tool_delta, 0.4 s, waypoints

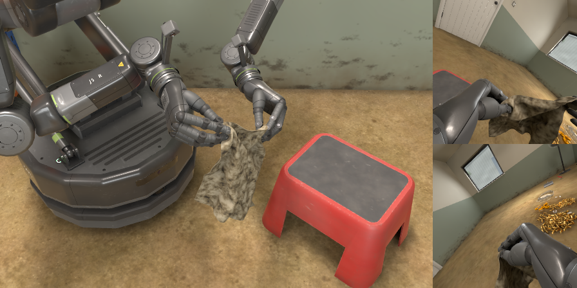R -3 553 587, 88 34 -32, -32 -7 -95, 0, tips 14 43 124, 22 50 126, 6 51 126, -12 47 122, -28 49 109. L 78 659 689, -28 30 -91, -95 2 30, 0, tips 16 -44 125, 22 -55 127, 5 -49 125, -13 -47 121, -28 -49 109. Camera 1103, -2 71 71, 100 3 0

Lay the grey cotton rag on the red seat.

R462452505534494487500t508542474i497474487m499485492r500500500l500501500 L498485417494492502500t505454472i497528486m500512493r500500500l500500500
